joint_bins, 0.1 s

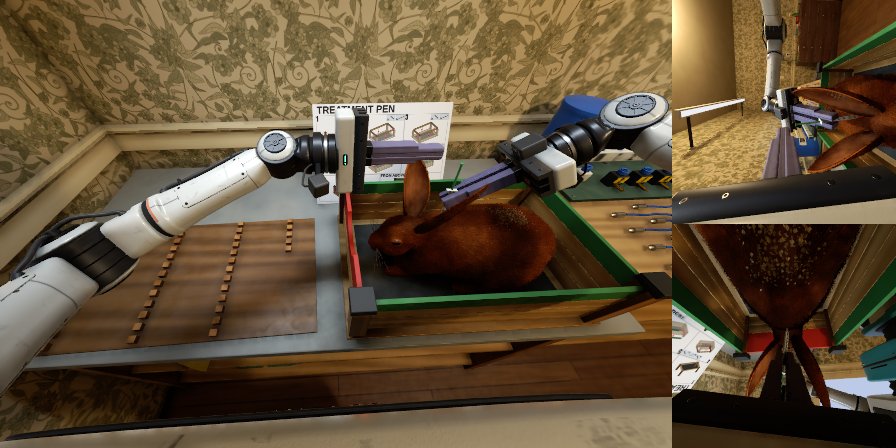R joints 75 71 -74 90 138 -76 -65, 459 -244 1032, 1 81 -58, -97 14 18, 7. L joints 64 19 -67 88 134 -31 33, 475 -187 1131, -1 -100 0, -17 0 -98, 0. Torso joints 376. Base. Head -3 50. Camera 147 -4 1341, 64 -3 -76, -5 -100 0

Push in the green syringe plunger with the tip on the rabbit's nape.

128 128 128 128 128 128 128 0 129 120 127 122 126 130 128 0 128 128 128 128 128 128
